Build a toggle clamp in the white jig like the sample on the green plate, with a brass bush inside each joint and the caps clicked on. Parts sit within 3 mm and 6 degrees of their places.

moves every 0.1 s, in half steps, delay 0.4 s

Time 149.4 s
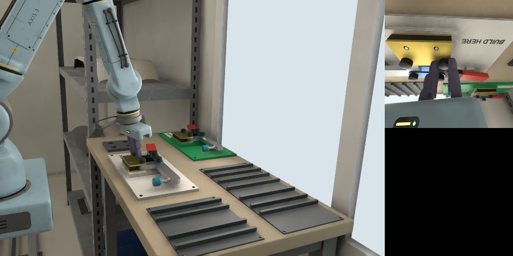C514 R460581492511599510435499576020e428457467

hold
R499488502
R497472503500500500540
R496446499500500500540
R496422491500500500540
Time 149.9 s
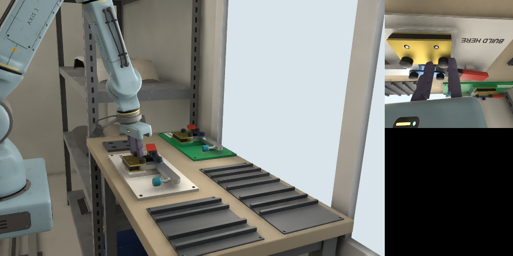C514 R460581492511599510435500576026e427456467

R490412476500500500539
R485414467
R485434467
R489458474
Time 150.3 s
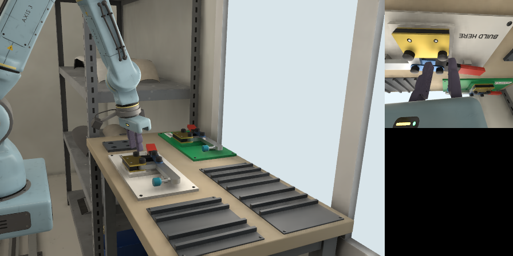C514 R460573492511599510435500576038e417451461

R495482487498500501500
R498494494
hold
hold
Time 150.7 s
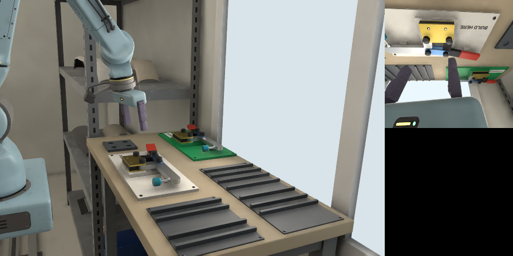C514 R457556485511599510435499576071e402446452

hold
hold
hold
hold
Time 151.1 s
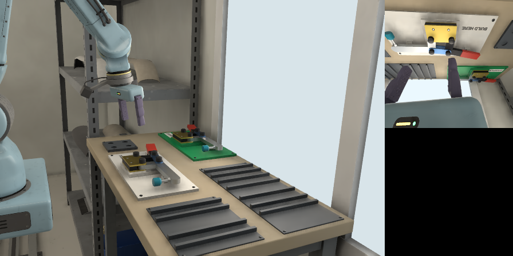C514 R456555484511599509435500576071e401446451

hold
hold
hold
hold
